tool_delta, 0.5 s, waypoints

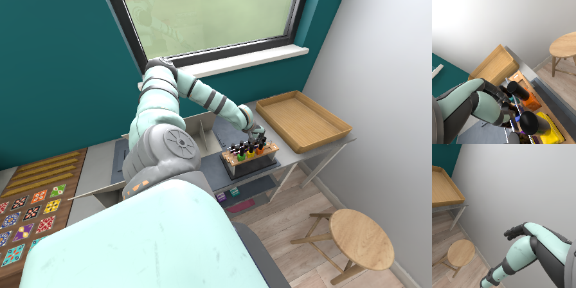R 507 116 -16, 0 100 0, 86 0 50, 81, tips 13 -10 103, 18 89 104, 3 90 105. L 158 518 443, -1 100 -2, -86 -2 -51, 12, tips 13 -27 105, 18 -51 105, 3 -51 105. Base. Head 60 48. Camera 674, -4 76 65, 100 5 0

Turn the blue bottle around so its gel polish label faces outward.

R500500500 L500500500500500500506t500504500i500497500m500497500 B500500500 E499500
